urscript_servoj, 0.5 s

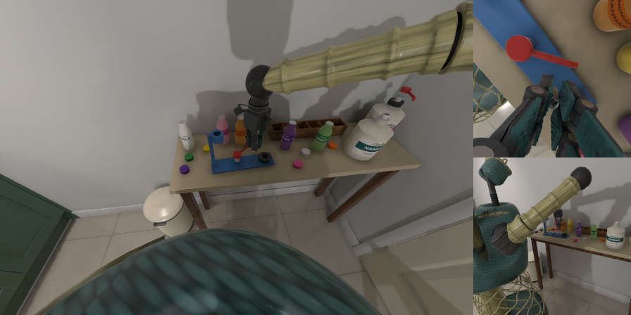R joints 123 7 70 109 -61 -68 15, 541 198 114, -1 0 -100, 97 -26 -1, 10. Torso joints 470. Base. Camera 119 38 536, 58 32 -75, 49 -87 0
servoj([2.1507, 0.1261, 1.2292, 1.9025, -1.0626, -1.1805, 0.2632])
rq_move(232)
set_torso([0.470])
set_base([0.000, 0.000, 0.0000])

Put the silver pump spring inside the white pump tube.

servoj([2.2433, 0.1698, 1.3371, 1.8190, -0.9287, -1.3441, 0.1838])
rq_move(238)
